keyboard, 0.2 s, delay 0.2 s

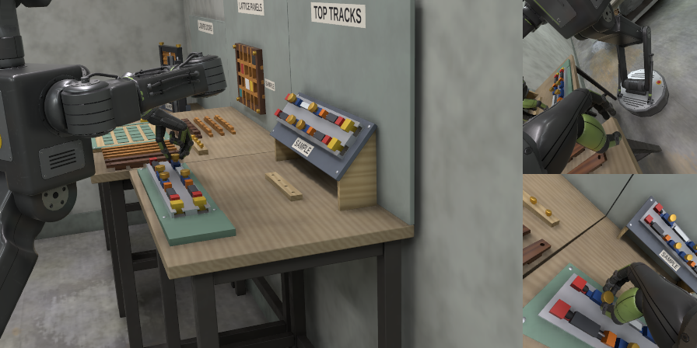R -265 450 1783, 0 100 0, 94 0 33, 18, tips 14 31 124, 24 63 125, 6 65 125, -10 42 56, -22 41 51. L -557 451 1910, 0 100 0, -20 0 98, 30, tips 15 -24 124, 24 -69 125, 6 -70 125, -10 -40 66, -21 -39 60. Base. Camera 516, -2 28 96, 100 6 0

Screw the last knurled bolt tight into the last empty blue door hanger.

R> d1 s1 q22 z9
